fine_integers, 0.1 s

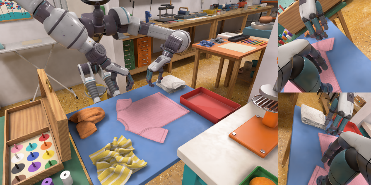R 548 -73 94, 0 0 -100, 50 86 0, 38, tips 22 29 153, 30 88 155, 6 87 154. L 613 123 91, 0 0 -100, 0 100 0, 38, tips 21 -28 153, 30 -87 155, 6 -87 154. Base. Camera 1353 -464 585, -73 46 -51, 55 83 -5
54781,-7286,9440,-8189,-30316,6,3836,2151,2854,15344,2952,8768,15498,620,8691,15438,61299,12291,9110,18,-31394,1,3814,2114,-2847,15342,2965,-8689,15466,613,-8712,15422,0,0,0

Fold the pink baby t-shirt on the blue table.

55017,-7284,7203,-8192,-30303,6,3837,2170,2854,15350,2949,8761,15500,619,8710,15445,61593,12257,6817,18,-31382,-6,3811,2090,-2902,15273,2960,-8668,15427,616,-8731,15429,10,0,-4
